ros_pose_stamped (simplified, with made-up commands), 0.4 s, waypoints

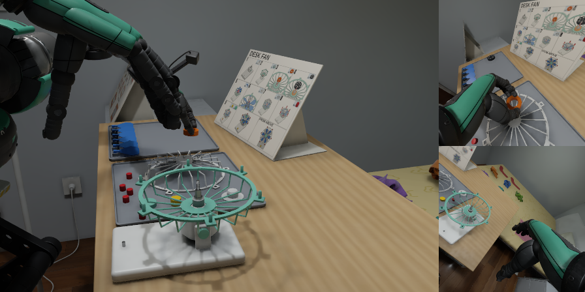R 419 -239 321, 0 0 -100, 91 42 0, 96, tips 15 -12 123, 21 106 124, 4 106 125, -13 107 122, -28 104 102. L 448 345 131, 41 5 -91, 11 -99 -1, 28, tips 14 -24 124, 24 -63 125, 6 -70 125, -10 -43 56, -22 -42 51. Base. Camera 541 -647 442, -2 94 -34, 100 2 -1
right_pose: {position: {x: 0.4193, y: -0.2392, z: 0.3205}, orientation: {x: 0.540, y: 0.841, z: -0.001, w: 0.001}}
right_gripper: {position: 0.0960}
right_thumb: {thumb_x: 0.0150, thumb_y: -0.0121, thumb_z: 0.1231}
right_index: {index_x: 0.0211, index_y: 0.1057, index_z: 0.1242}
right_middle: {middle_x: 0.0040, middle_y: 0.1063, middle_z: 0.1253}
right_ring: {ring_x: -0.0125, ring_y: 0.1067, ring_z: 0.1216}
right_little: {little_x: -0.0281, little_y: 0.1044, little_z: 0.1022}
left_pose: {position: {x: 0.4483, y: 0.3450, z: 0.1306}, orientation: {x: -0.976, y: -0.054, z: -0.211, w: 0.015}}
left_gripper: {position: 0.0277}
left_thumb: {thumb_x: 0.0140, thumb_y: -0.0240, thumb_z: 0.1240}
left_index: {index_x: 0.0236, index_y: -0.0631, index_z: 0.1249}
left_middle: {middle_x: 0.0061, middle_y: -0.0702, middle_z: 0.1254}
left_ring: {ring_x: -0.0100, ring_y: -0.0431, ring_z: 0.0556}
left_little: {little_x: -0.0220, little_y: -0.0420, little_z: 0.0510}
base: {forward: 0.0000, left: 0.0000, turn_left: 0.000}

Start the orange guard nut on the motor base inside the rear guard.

right_pose: {position: {x: 0.4196, y: -0.2394, z: 0.3211}, orientation: {x: 0.541, y: 0.841, z: -0.001, w: 0.001}}
right_thumb: {thumb_x: 0.0149, thumb_y: -0.0120, thumb_z: 0.1231}
right_index: {index_x: 0.0211, index_y: 0.1056, index_z: 0.1243}
right_ring: {ring_x: -0.0126, ring_y: 0.1067, ring_z: 0.1216}
left_pose: {position: {x: 0.4645, y: 0.2245, z: 0.1554}, orientation: {x: -0.975, y: 0.072, z: -0.210, w: -0.019}}
left_gripper: {position: 0.0129}
left_thumb: {thumb_x: 0.0132, thumb_y: -0.0369, thumb_z: 0.1211}
left_index: {index_x: 0.0235, index_y: -0.0616, index_z: 0.1244}
left_middle: {middle_x: 0.0060, middle_y: -0.0595, middle_z: 0.1218}
left_ring: {ring_x: -0.0104, ring_y: -0.0425, ring_z: 0.0558}
left_little: {little_x: -0.0216, little_y: -0.0420, little_z: 0.0511}
base: {forward: 0.0002, left: 0.0000, turn_left: 0.000}
